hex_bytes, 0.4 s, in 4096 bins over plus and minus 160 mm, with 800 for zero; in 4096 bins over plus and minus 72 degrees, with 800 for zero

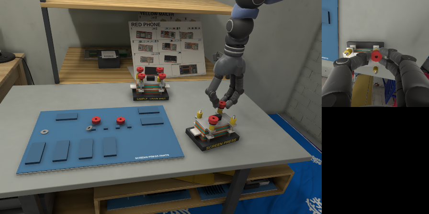R 246 401 716, 0 100 0, 92 0 40, 18, tips 0 -21 176, 15 19 177, -15 20 178. Base. Camera 522, 4 52 85, 100 -7 0

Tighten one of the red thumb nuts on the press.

81B8118037FF804CA4FAB800800800800800800800800800800800800
